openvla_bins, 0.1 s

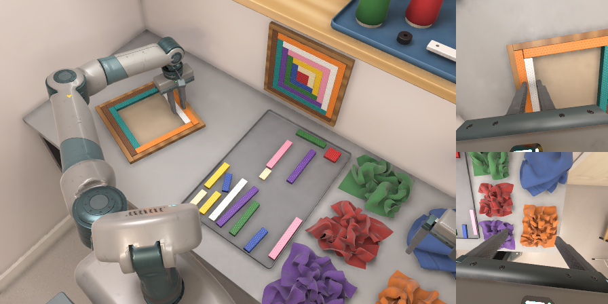R 458 252 912, 1 59 81, 72 56 -41, 128. L -179 -161 1525, 0 59 81, -84 45 -32, 27. Camera 1172, -1 -59 -81

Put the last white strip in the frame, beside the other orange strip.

128 128 128 128 128 128 255 128 125 122 128 127 127 53
